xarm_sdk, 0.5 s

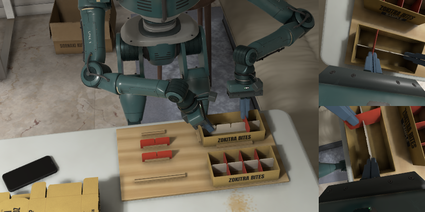R 442 111 45, 0 51 -86, 100 0 0, 1. L 417 232 64, 33 -2 -95, 2 -100 3, 0. Base. Camera 1681 -139 1301, -74 5 -67, 11 99 -4
right.set_servo_cartesian([441.5, 110.7, 44.9, -179.9, -30.9, 90.2])
right.set_gripper_position(5)
left.set_servo_cartesian([417.0, 231.7, 64.2, 178.4, -19.0, 1.5])
left.set_gripper_position(2)
base.move(0.0, 0.0, 0.0)

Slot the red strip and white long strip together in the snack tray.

right.set_servo_cartesian([441.6, 111.9, 43.8, -179.9, -31.0, 90.1])
right.set_gripper_position(0)
left.set_servo_cartesian([417.0, 231.5, 51.4, 178.4, -18.8, 1.5])
left.set_gripper_position(0)
